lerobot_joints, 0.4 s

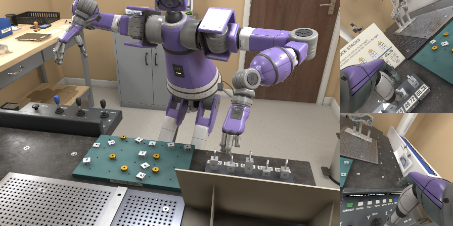R joints 130 96 -74 143 80 -93 61, 350 -333 272, 0 0 -100, 95 -30 0, 96, tips 15 -12 123, 21 106 124, 4 106 125, -13 107 122. L joints 83 97 -70 126 59 -51 48, 420 389 110, -1 1 -100, -99 -11 1, 32, tips 15 -23 125, 24 -70 125, 7 -71 125, -10 -41 65. Torso joints 439. Camera 1225 640 695, -76 -44 -48, -50 87 -1
{"right_j1.pos": 129.5, "right_j2.pos": 96.1, "right_j3.pos": -73.7, "right_j4.pos": 142.7, "right_j5.pos": 80.3, "right_j6.pos": -92.7, "right_j7.pos": 61.1, "right_grip.pos": 100, "right_thumb_x.pos": 15.0, "right_thumb_y.pos": -12.0, "right_thumb_z.pos": 123.1, "right_index_x.pos": 21.1, "right_index_y.pos": 105.6, "right_index_z.pos": 124.2, "right_middle_x.pos": 4.0, "right_middle_y.pos": 106.3, "right_middle_z.pos": 125.3, "right_ring_x.pos": -12.5, "right_ring_y.pos": 106.7, "right_ring_z.pos": 121.6, "left_j1.pos": 83.4, "left_j2.pos": 97.0, "left_j3.pos": -70.5, "left_j4.pos": 125.7, "left_j5.pos": 58.8, "left_j6.pos": -50.8, "left_j7.pos": 48.1, "left_grip.pos": 33, "left_thumb_x.pos": 15.1, "left_thumb_y.pos": -23.1, "left_thumb_z.pos": 124.7, "left_index_x.pos": 24.1, "left_index_y.pos": -69.9, "left_index_z.pos": 125.1, "left_middle_x.pos": 6.6, "left_middle_y.pos": -70.6, "left_middle_z.pos": 125.3, "left_ring_x.pos": -9.8, "left_ring_y.pos": -40.5, "left_ring_z.pos": 65.4, "t1.pos": 439.4}

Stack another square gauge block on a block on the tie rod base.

{"right_j1.pos": 129.6, "right_j2.pos": 96.1, "right_j3.pos": -73.7, "right_j4.pos": 142.7, "right_j5.pos": 80.4, "right_j6.pos": -92.8, "right_j7.pos": 61.1, "right_grip.pos": 100, "right_thumb_x.pos": 14.9, "right_thumb_y.pos": -12.0, "right_thumb_z.pos": 123.1, "right_index_x.pos": 21.1, "right_index_y.pos": 105.6, "right_index_z.pos": 124.3, "right_middle_x.pos": 3.9, "right_middle_y.pos": 106.3, "right_middle_z.pos": 125.3, "right_ring_x.pos": -12.6, "right_ring_y.pos": 106.7, "right_ring_z.pos": 121.6, "left_j1.pos": 82.9, "left_j2.pos": 97.3, "left_j3.pos": -66.5, "left_j4.pos": 121.9, "left_j5.pos": 88.8, "left_j6.pos": -44.7, "left_j7.pos": -0.5, "left_grip.pos": 33, "left_thumb_x.pos": 15.2, "left_thumb_y.pos": -22.9, "left_thumb_z.pos": 124.7, "left_index_x.pos": 24.0, "left_index_y.pos": -69.5, "left_index_z.pos": 125.1, "left_middle_x.pos": 6.6, "left_middle_y.pos": -70.6, "left_middle_z.pos": 125.2, "left_ring_x.pos": -9.8, "left_ring_y.pos": -40.6, "left_ring_z.pos": 65.7, "t1.pos": 439.4}
